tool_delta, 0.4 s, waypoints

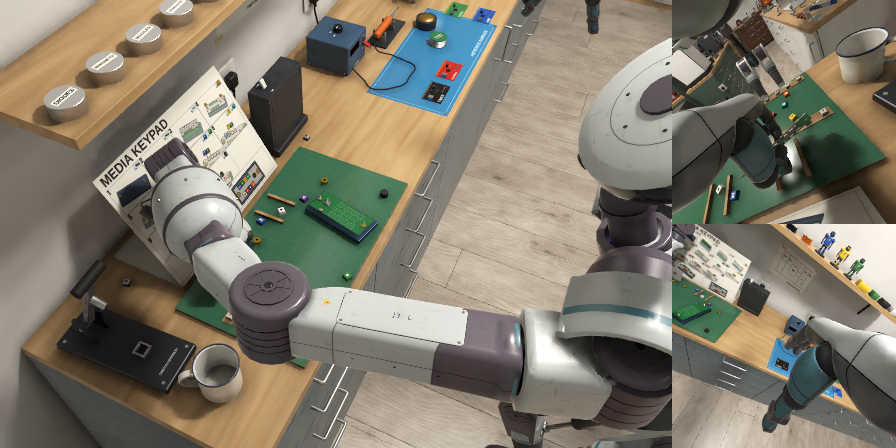R 485 692 1161, 0 100 0, -86 0 51, 119, tips 21 -14 152, 30 130 154, 6 130 155. L -215 1044 770, -1 100 0, -91 -1 41, 0, tips 25 -48 130, 27 -73 132, 9 -55 80. Camera 1097, 1 77 64, 100 -1 0

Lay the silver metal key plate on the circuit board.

R500500500500500499500t500500500i500500500 L432458482500500460500t501494499i501506499m500499499
